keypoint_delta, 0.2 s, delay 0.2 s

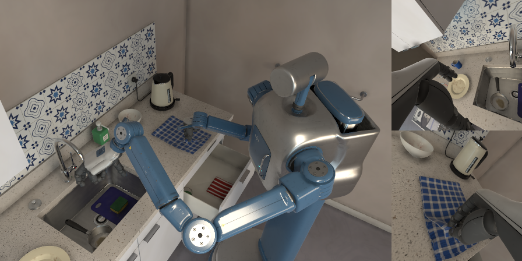R 23 1433 1465, 0 100 0, -25 0 97, 0, tips 23 53 178, 35 70 178, 8 69 177, -14 60 80, -31 59 72. L -328 1077 858, 0 100 0, 97 0 25, 136, tips 21 16 175, 34 -148 177, 9 -149 178, -14 -57 94, -30 -56 85. Camera 2432, 3 68 73, 100 -5 0

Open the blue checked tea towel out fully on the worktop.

R499496502500500500500500500t507557469i491475487m497475484r499502499l500500500 L500500500500500500500500500t500500500i500500500m500500500r500500500l500500500
